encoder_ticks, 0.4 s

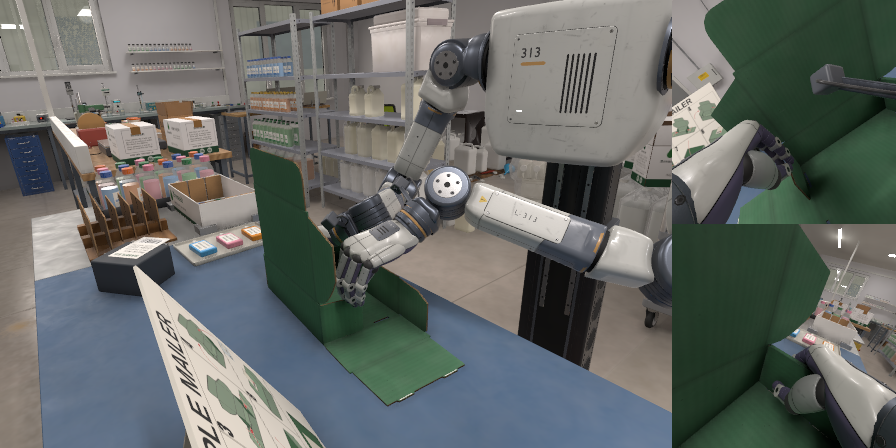R joints -2 28 -21 113 -35 -98 109, 459 -376 28, 40 -27 -87, 7 -94 33, 0, tips 23 47 120, 20 66 125, 4 60 124, -12 59 122, -28 61 110. L joints 38 6 -68 99 -2 -68 60, 508 -144 87, 23 -23 -95, -90 31 -30, 0, tips 14 -43 123, 21 -53 126, 4 -52 125, -13 -51 121, -28 -53 109. Torso joints 778. Base. Camera 933 279 428, -64 -68 -35, -71 70 -5
2025,2364,1805,3334,1646,933,3283,0,23,47,120,20,66,125,4,60,124,-12,59,122,-28,61,110,2478,2119,1271,3179,2029,1270,2726,0,14,-43,123,21,-53,126,4,-52,125,-13,-51,121,-28,-53,109,778,0,0,2048

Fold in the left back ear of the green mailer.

2018,2363,1803,3309,1642,958,3311,0,18,56,117,20,54,122,4,57,123,-12,59,122,-28,61,110,2474,2116,1269,3166,2025,1280,2728,0,18,-72,108,19,-35,118,4,-44,121,-13,-50,121,-28,-52,109,777,0,0,2048
